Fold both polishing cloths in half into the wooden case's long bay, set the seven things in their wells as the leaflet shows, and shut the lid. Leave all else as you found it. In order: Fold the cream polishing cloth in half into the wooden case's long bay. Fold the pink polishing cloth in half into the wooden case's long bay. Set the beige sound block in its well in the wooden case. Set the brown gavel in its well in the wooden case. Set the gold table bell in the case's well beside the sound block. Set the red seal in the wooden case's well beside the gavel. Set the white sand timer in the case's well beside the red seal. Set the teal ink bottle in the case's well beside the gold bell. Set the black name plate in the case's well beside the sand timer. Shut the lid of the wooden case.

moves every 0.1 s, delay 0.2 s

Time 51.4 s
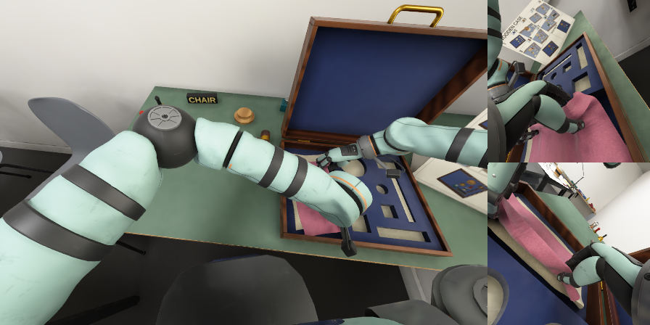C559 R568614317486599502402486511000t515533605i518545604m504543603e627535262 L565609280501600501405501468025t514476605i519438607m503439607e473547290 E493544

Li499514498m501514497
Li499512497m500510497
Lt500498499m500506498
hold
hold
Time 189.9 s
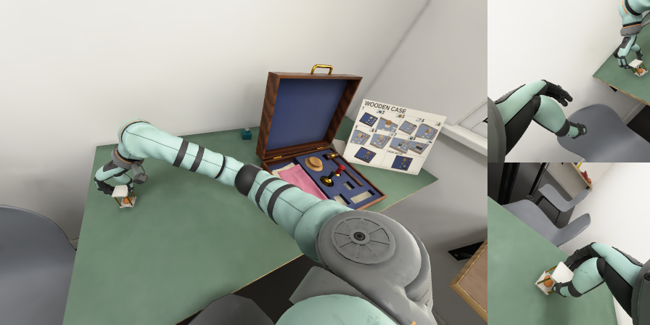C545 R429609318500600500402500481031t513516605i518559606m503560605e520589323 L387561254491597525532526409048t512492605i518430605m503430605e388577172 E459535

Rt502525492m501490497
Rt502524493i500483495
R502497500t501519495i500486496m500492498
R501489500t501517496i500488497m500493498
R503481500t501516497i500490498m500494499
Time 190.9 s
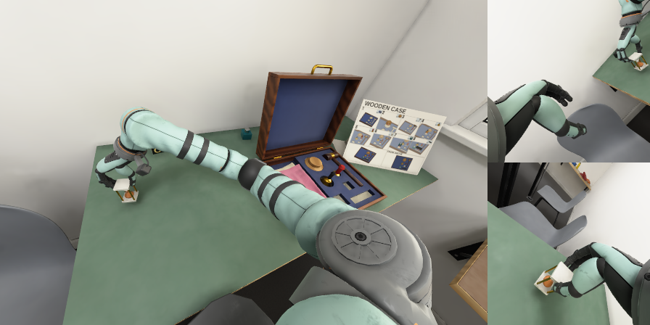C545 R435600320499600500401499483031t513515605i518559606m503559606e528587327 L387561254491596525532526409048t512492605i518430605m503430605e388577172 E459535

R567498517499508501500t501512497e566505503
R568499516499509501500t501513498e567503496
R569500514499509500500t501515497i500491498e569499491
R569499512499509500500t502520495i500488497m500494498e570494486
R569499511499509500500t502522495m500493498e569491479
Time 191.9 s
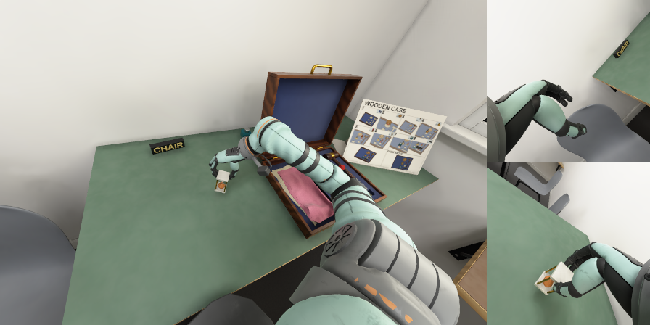C545 R507598334494600499402494518031t513515604i518558605m503559605e599585309 L387561254491596525532526409048t512492605i518430605m503430605e387577172 E459535

R569490498499513498500e535499448
R569489498500513498500
R569489498500514498500
R569490500499514498500
R569490502499515498500e513494459
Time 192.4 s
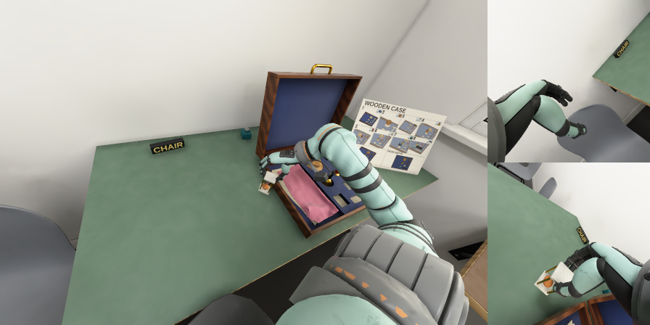C545 R544593333495600500408495540031t513515605i518558605m503559605e617584280 L387561254491596525532526409048t512492605i518430605m503430605e387577172 E459535

R570491505499516498500e508495466
R570492509499516498500e506493475
R569494512500517498500e505492481
R568496515500517498500e504493489
R567497518500517498500e502495500
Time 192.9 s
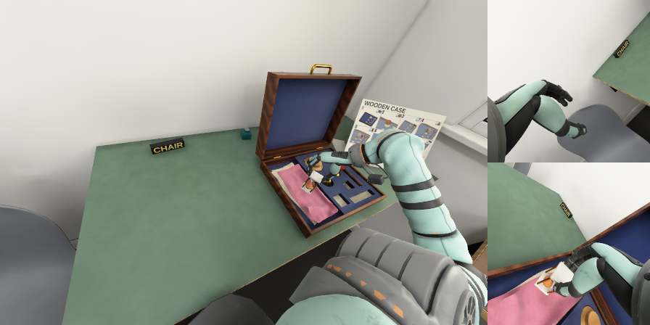C545 R580589337496600499423498564031t513515605i518558605m503559605e622581263 L386561254491596525532526409048t512492605i518430605m503430605e387578172 E459535

R567500520500518498500e501497506
R565504522500518498500e500498511
R561507522500516498500e498501515
R550512518500514498500
R538515514501511498500
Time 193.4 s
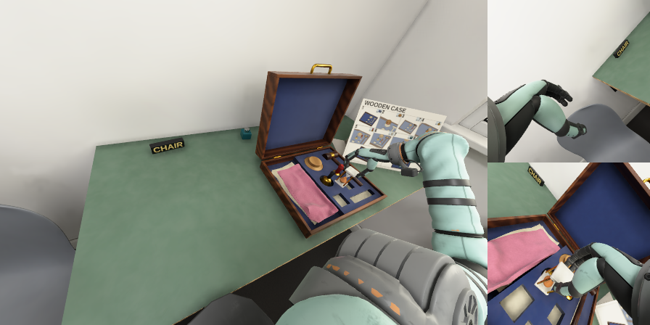C545 R616590347498600499447499585031t513515605i518558605m503559605e622579267 L386561254491596525532526409048t512492605i518430605m503430605e387577172 E459535

R523514509501507498500
R510512503
R504507500
hold
hold
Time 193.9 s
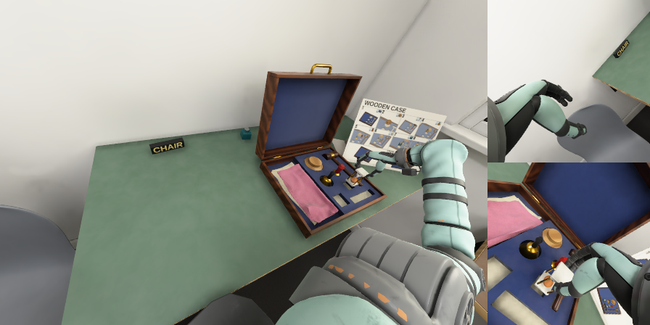C545 R630597353499600500458500591031t513515605i518558605m503559605e620582270 L386561254491597525532526409048t512492605i518430605m503430605e387577172 E459535

hold
hold
hold
R499498498
hold
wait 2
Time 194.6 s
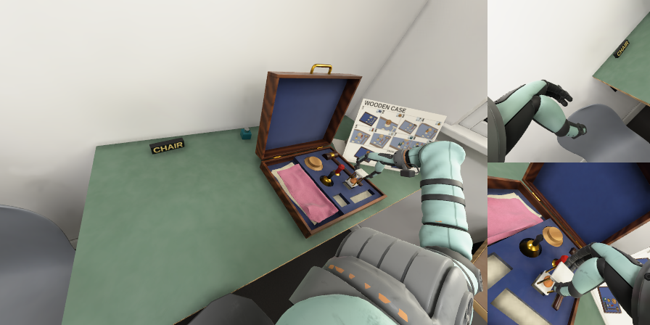C545 R630598353500600500459500591031t513515605i518558605m503559605e620582270 L386561254491597525532526409048t512492605i518430605m503430605e387577172 E459535

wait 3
R500502500
R500507501500501499500
R500509500
R499508499501500500500
R500507499
R500507499
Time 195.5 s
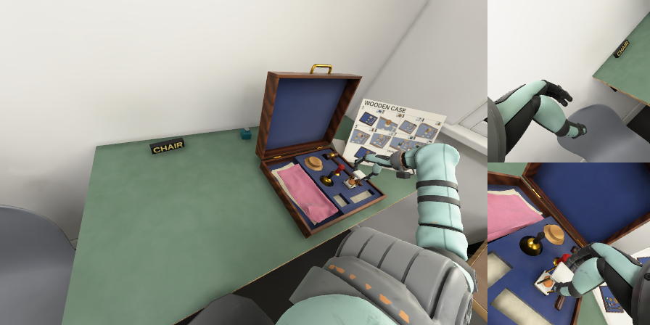C545 R630601353501600500459500591031t513515605i518558605m503559605e619585270 L386561254491597525532526409048t512492605i518430605m503430605e387577172 E459535

R500507499
R500506499e496507502
hold
hold
hold
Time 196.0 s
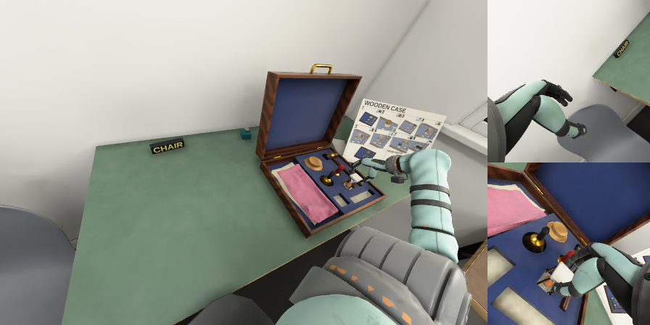C545 R630605354500600501459499591031t513515605i518558605m503559605e617588270 L387561254491597525532526409048t512492605i518430605m503430605e387577172 E459535

Re509485490
Re518468484
Re519460484
Re517456487
Re514453490 Le500499501
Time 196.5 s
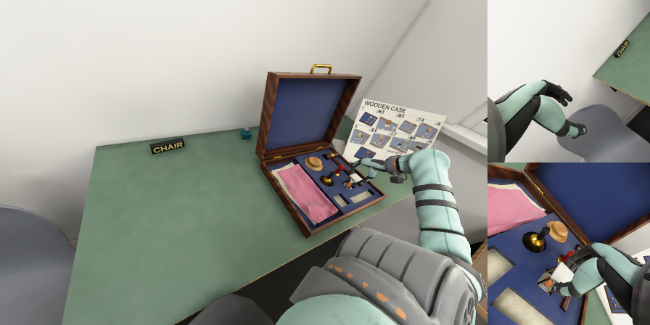C545 R630605354501600500459500591031t513515605i518558605m503559605e623577265 L387561254491597525532526409048t512492605i518430605m503430605e387577172 E459535

Re510453493
Re507452500
Re503456502
Re501473503
hold
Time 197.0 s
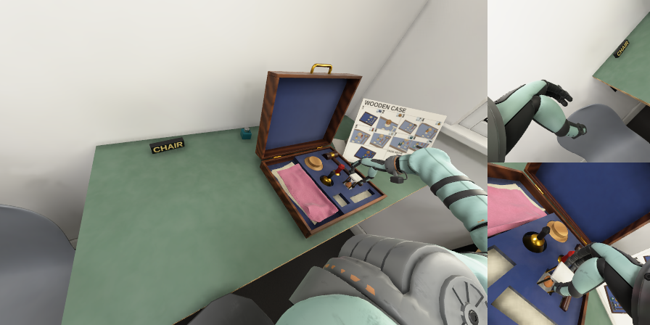C545 R630605354501600500459500591031t513515605i518558605m503559605e628551262 L386561254491596525532526409048t512492605i518430605m503430605e387577172 E459535

hold
hold
hold
Rt501511498i500493499m501496499
Rt500502500i500499500m500499500e500506501
Rt500499500i500501500m500501500
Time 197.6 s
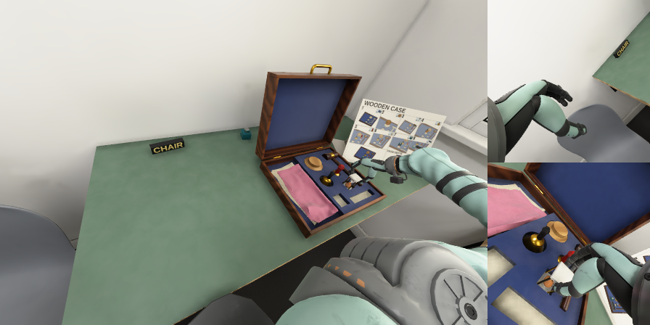C545 R629606354500600501459500591031t513515605i518559605m503559605e628549263 L386561254491597525532526409048t512492605i518430605m503430605e387577172 E459535

Rt500499500i500501500m500501500e500508500
R501498499t500498500i500502500m500502500
R501496499t500498500i500502500m500503500e500508500
R500487499t500494500i500508500m500508500e500507500
R499478499t500490500i500513500m500513500e500503500
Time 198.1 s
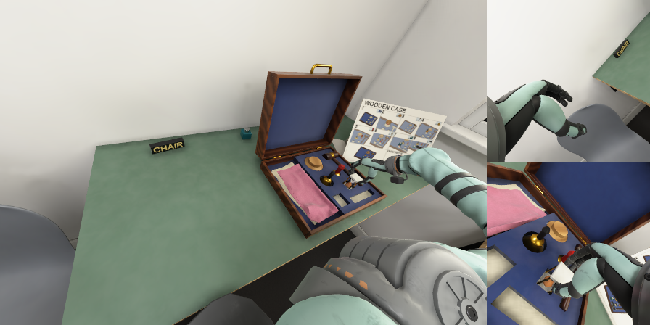C545 R630605354500600501459500591036t513513605i518561606m503561606e628553262 L386561254491597525532526409048t512492605i518430605m503430605e387577172 E459535

R496476499500502501500t500488500i500515500m500515500e500502498
R491480498501505503500t500492500e500505495
R477490496503511506500e499517486
R461500495504518509500e497529480
R447507495505520510500e495531480
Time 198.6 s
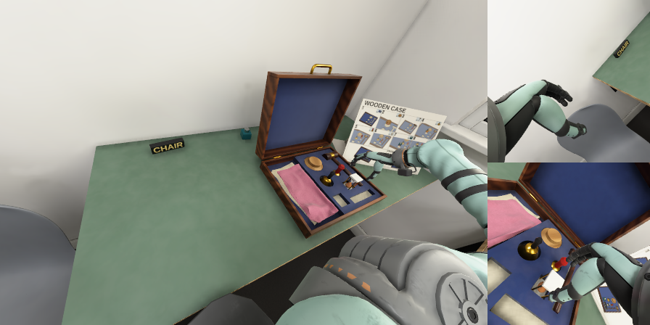C545 R626596353497600502465498593065t513500605i518578606m503578606e628557258 L387561254491597525532526409048t512492605i518430605m503430605e387577172 E459535

R438511495506519510500e495524484
R434511495506515509500e495521493
R432511496505511509500e494523503 Le501500501
R432511497504507508500e493526514
R433510498502504507500e491529523
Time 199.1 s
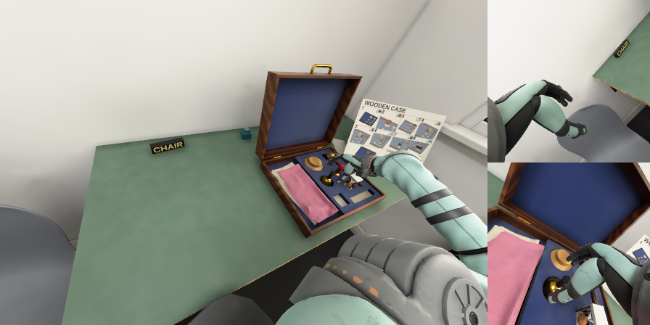C545 R594602352484598515498485599067t513500605i518578606m503579606e625571253 L386561255491597525532526409048t512492605i518430605m503430605e387578172 E459535

R434508500501502506500e488531532
R434507501501501506500
R435507503500501505500
R437506505500501505500
R444504507500501505500
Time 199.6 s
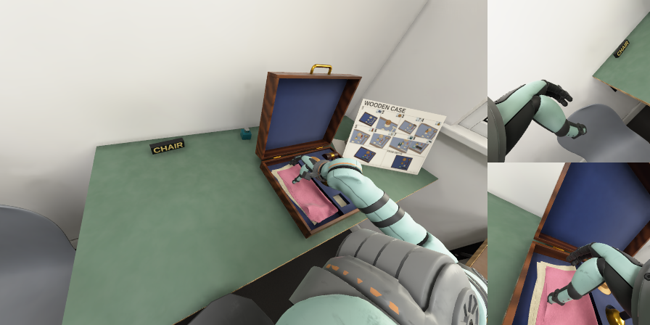C545 R557607352474594520506481598067t513500605i518578606m503579606e618587271 L386561254491597525532526409048t512492605i518430605m503430605e387577172 E459535

R451503508499501504500
R456502510498502504500
R458502513498504504500
R456501521498508505500
R455499531498513506500
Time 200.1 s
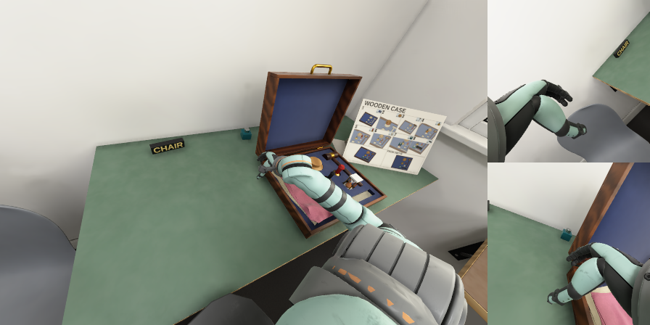C545 R528610357468593519511483598067t513500605i518578606m503579606e601598295 L387561254491597525532526409048t512492605i518430605m503430605e387577172 E459535

R464496544498521506500
R503501501500500499500
hold
hold
hold
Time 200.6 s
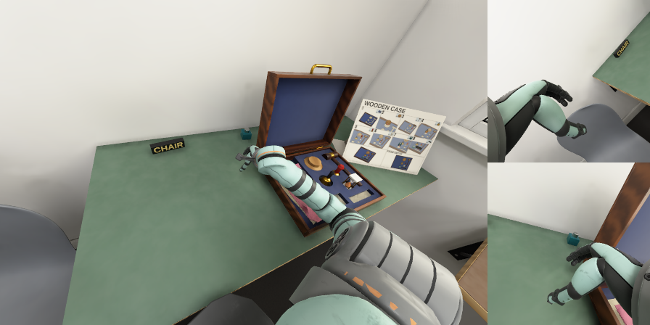C545 R518610364467592521520485597067t513500605i518578606m503579606e592602302 L387561254491596525532526409048t512492605i518430605m503430605e387578173 E459535

hold
Re501498502
Re510483509
R501499500e519464517
Re520453521
Re516450521
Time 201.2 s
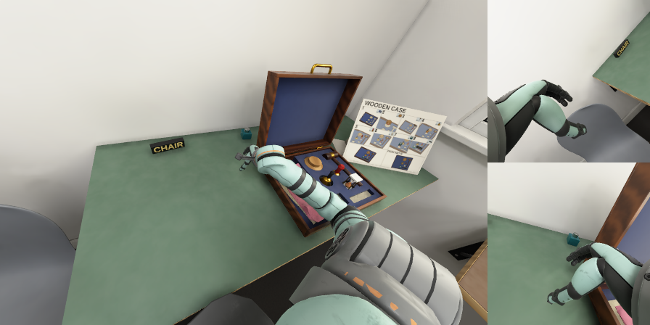C546 R518611364467592521520485597067t513500605i518578606m503579606e596594305 L387561254491597525532526409048t512492605i518430605m503430605e387577172 E459535

Re510449520
Re505449519
Re501451517
Re497458514
Re497475508
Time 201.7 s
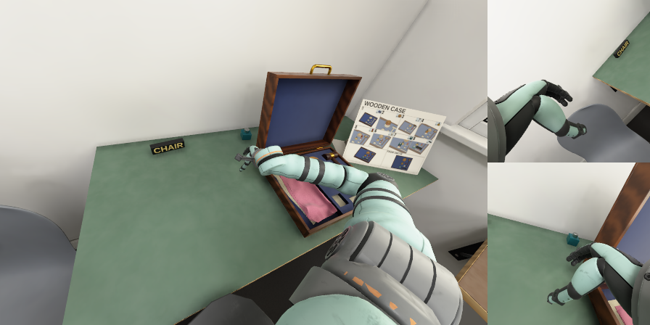C545 R518611364467592521520485597067t513500605i518578606m503579606e601566316 L387561254491597525532526409048t512492605i518430605m503430605e387578172 E459535

hold
L501498499
hold
hold
R496504507501505502500
